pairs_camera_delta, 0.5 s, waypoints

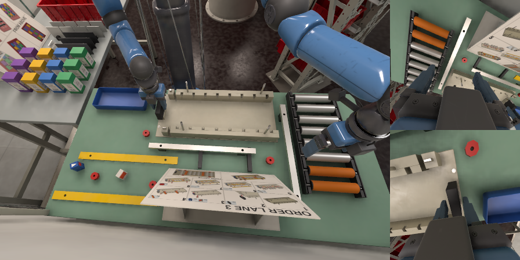R -158 -107 787, 8 43 90, -99 -3 11, 38. L 356 50 484, 6 43 90, -99 15 0, 94. Base. Camera 730, -6 -43 -90

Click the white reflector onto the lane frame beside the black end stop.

R: position x=-37 y=+43 z=-70 rotation rx=+0.6 ry=+2.6 rz=+6.0 grip=+3 | L: position x=+0 y=+0 z=+0 | base forward=+0 left=+0 turn_left=+0.0
